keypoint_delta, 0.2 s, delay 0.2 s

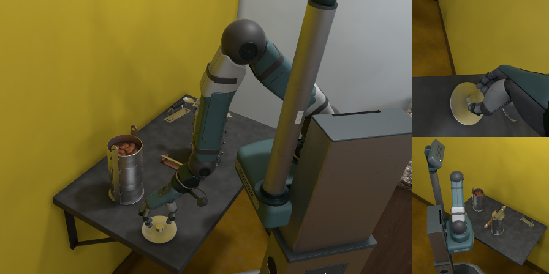R -53 918 786, 0 100 0, -99 0 -16, 40, tips 14 19 125, 21 74 126, 4 74 125. Base. Camera 964, 6 60 80, 100 -9 0

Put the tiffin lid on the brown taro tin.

R501522501495501498504501499t500500500m500500501 B500500500
